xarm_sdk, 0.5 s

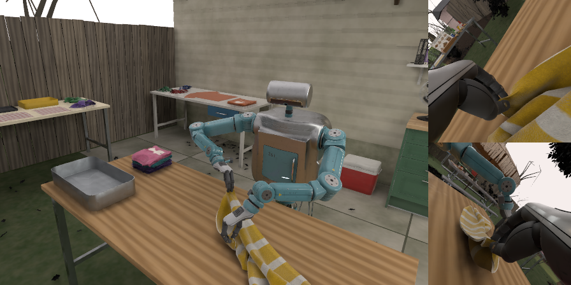R 504 -61 946, 29 45 -84, 46 71 54, 1, tips 17 42 122, 20 58 125, 4 58 125. L 689 88 869, 6 -2 -100, -87 48 -7, 1, tips 16 -41 122, 21 -56 125, 4 -56 124. Base. Camera 1411 583 1576, -73 -59 -34, -64 77 2
right.set_servo_cartesian([503.7, -60.7, 945.9, 147.6, 0.1, 147.2])
right.set_gripper_position(9)
right.move_thumb(16.6, 41.7, 122.1)
right.move_index(20.4, 57.7, 125.0)
right.move_middle(4.0, 57.7, 124.5)
left.set_servo_cartesian([688.9, 88.1, 869.0, -176.2, 0.5, -118.9])
left.set_gripper_position(6)
left.move_thumb(15.9, -40.8, 122.5)
left.move_index(20.5, -56.4, 124.7)
left.move_middle(4.2, -56.4, 123.6)
base.move(0.0, 0.0, 0.0)

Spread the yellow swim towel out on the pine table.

right.set_servo_cartesian([505.0, -101.1, 1012.0, 146.0, -0.3, 146.0])
right.set_gripper_position(0)
right.move_thumb(16.9, 49.5, 118.9)
right.move_index(20.1, 48.7, 121.8)
right.move_middle(4.3, 54.4, 123.2)
left.set_servo_cartesian([656.1, 96.3, 964.9, -166.5, 0.4, -119.9])
left.set_gripper_position(0)
left.move_thumb(16.9, -50.7, 119.4)
left.move_index(20.5, -47.6, 121.8)
left.move_middle(4.1, -53.7, 122.9)
base.move(0.0, 0.1, 0.0)
